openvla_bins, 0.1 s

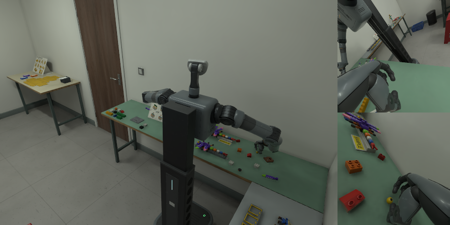R 748 324 1736, -1 89 46, 6 -46 89, 14, tips 17 26 107, 26 67 109, 6 44 75, -13 41 67. L -46 35 2023, 1 90 44, -29 -42 86, 13, tips 17 -26 108, 26 -67 109, 6 -44 75, -13 -41 67. Base. Camera 1889, 0 -89 -46

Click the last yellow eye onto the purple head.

128 131 130 128 128 128 36 128 128 128 128 128 128 128 128 128 128 128 128 128 128 128 128 128 128 35 128 128 128 128 128 128 128 128 128 128 128 128 128 128 128
